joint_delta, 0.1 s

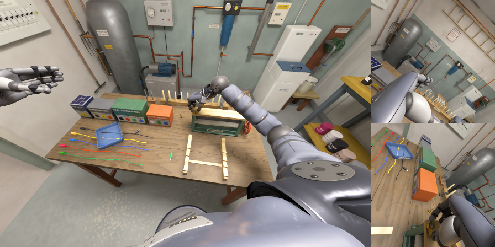R joints 37 45 -29 100 60 -74 -4, 569 -249 180, -1 1 -100, 83 55 0, 5, tips 0 32 122, 18 60 125, 7 44 72, -10 41 64, -21 40 58. L joints 37 48 -3 111 91 -60 67, 541 206 483, 6 -98 -20, -100 -7 3, 96, tips 15 12 123, 21 -106 124, 4 -106 125, -13 -107 122, -28 -104 102. Torso joints 798. Base. Camera 122 -26 665, 60 -23 -77, -36 -93 0

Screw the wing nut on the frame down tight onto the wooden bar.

R502502499495503500490496t516504501i498499500m500500497r500500498l500500499 L502499498501498500502500 B500500500
